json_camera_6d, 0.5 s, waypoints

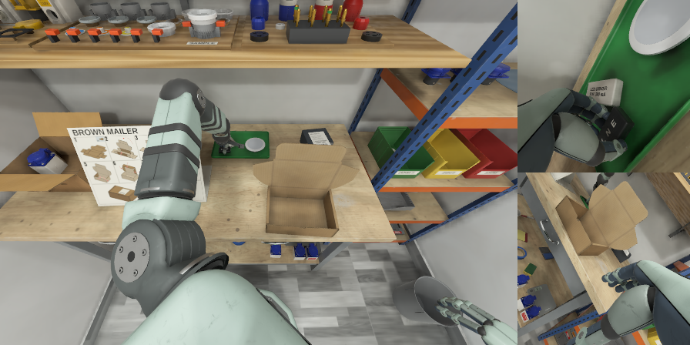R 404 323 370, -7 43 90, -37 -85 38, 81, tips 12 -9 104, 17 85 106, 3 88 105, -11 89 102. L -163 -113 885, -19 61 77, 1 78 -62, 27, tips 13 -19 104, 18 -59 105, 4 -59 105, -10 -58 102. Base. Head 41 52. Camera 1550, 0 -62 -79
{"right": {"position": [0.404, 0.323, 0.370], "rotation": [-0.929, 0.303, -0.214, -0.365, -0.848, 0.384], "gripper": 0.081, "thumb": [0.012, -0.009, 0.104], "index": [0.017, 0.085, 0.106], "middle": [0.003, 0.088, 0.105], "ring": [-0.011, 0.089, 0.102]}, "left": {"position": [-0.163, -0.113, 0.885], "rotation": [0.982, 0.111, 0.156, 0.011, 0.782, -0.623], "gripper": 0.027, "thumb": [0.013, -0.019, 0.104], "index": [0.018, -0.059, 0.105], "middle": [0.004, -0.059, 0.105], "ring": [-0.010, -0.058, 0.102]}, "base": [0.000, 0.000, 0.000], "head": [0.719, 0.901]}

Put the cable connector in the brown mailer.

{"right": {"position": [0.403, 0.324, 0.369], "rotation": [-0.929, 0.304, -0.213, -0.365, -0.848, 0.384], "gripper": 0.080, "thumb": [0.012, -0.008, 0.104], "index": [0.017, 0.088, 0.104], "middle": [0.003, 0.088, 0.105], "ring": [-0.011, 0.089, 0.102]}, "left": {"position": [-0.124, -0.100, 0.810], "rotation": [0.975, 0.224, -0.008, -0.182, 0.772, -0.609], "gripper": 0.012, "thumb": [0.013, -0.033, 0.101], "index": [0.017, -0.050, 0.103], "middle": [0.004, -0.054, 0.104], "ring": [-0.011, -0.056, 0.102]}, "base": [0.000, 0.000, 0.000], "head": [0.719, 0.901]}
